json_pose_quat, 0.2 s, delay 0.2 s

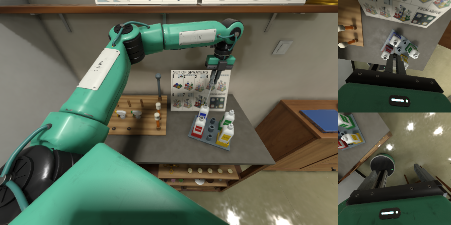R 452 -368 1293, 0 0 -100, 0 -100 0, 110. L 679 91 1187, 0 1 -100, 48 -88 -1, 9. Base. Head 29 46. Camera 126 38 1488, 61 34 -72, 49 -87 0
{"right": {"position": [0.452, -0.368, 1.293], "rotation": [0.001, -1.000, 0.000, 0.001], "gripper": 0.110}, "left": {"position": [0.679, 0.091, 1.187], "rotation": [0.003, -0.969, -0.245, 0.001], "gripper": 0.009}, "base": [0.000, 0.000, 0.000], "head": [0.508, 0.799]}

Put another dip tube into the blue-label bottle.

{"right": {"rotation": [0.001, -1.000, 0.000, 0.002]}, "left": {"position": [0.682, 0.089, 1.126], "gripper": 0.001}}
